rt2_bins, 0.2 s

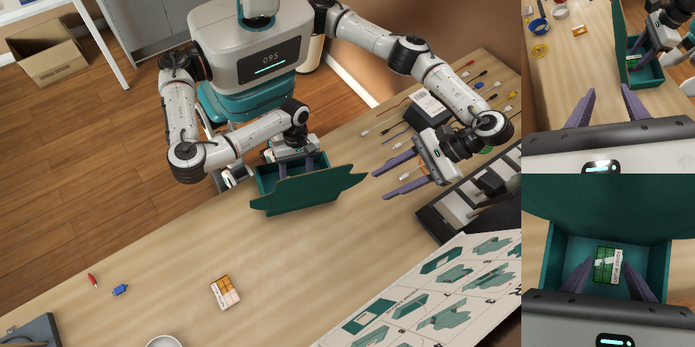R 426 -58 53, 37 -10 -92, -26 -97 0, 67. L 589 84 209, -18 -62 -76, -97 26 1, 56. Base. Camera 718 -350 929, -39 22 -90, 49 87 0

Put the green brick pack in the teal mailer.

0 128 128 127 128 128 128 107 128 128 128 128 128 128 144 128 128 128
